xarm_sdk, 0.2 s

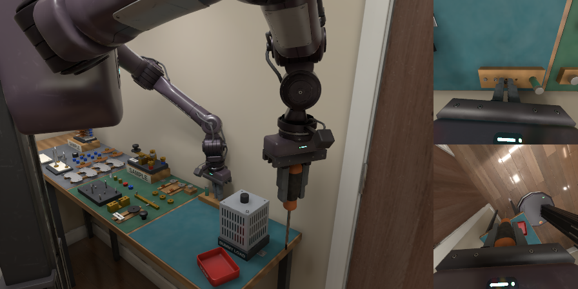R 431 -249 334, 0 0 -100, -100 -1 0, 29. L 458 269 41, 10 4 -99, -40 92 0, 8. Base. Camera 116 -721 647, 30 88 -36, 94 -33 -1
right.set_servo_cartesian([431.2, -249.2, 334.0, 180.0, 0.2, -89.3])
right.set_gripper_position(223)
left.set_servo_cartesian([458.5, 268.9, 41.1, -179.9, 6.0, -156.4])
left.set_gripper_position(60)
base.move(0.0, 0.0, 0.0)

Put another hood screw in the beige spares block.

right.set_servo_cartesian([431.1, -249.3, 334.2, 179.9, 0.2, -89.3])
right.set_gripper_position(2)
left.set_servo_cartesian([458.4, 268.8, 38.2, -179.9, 6.0, -156.4])
left.set_gripper_position(0)
